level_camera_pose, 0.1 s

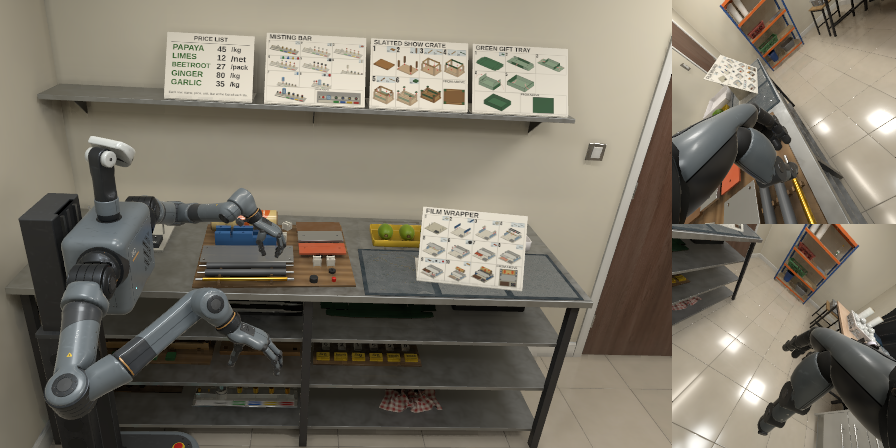R -160 944 1103, 0 100 0, 100 0 3, 96, tips 17 -13 122, 29 106 123, 6 107 125, -18 107 121. L -185 949 1706, -1 100 0, -100 -1 -4, 30, tips 17 -24 123, 26 -70 125, 6 -70 125, -15 -70 121. Base. Camera 1131, 2 43 90, 100 -6 0
R460736526500600500600500503096t500500500i500500500m500500500r500500500 L454737677499600500400499496030t500500500i500500500m500500500r500500500 B500500500

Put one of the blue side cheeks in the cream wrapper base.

L454737677499600500400499497030t500501500i500499500m500499500r500499500
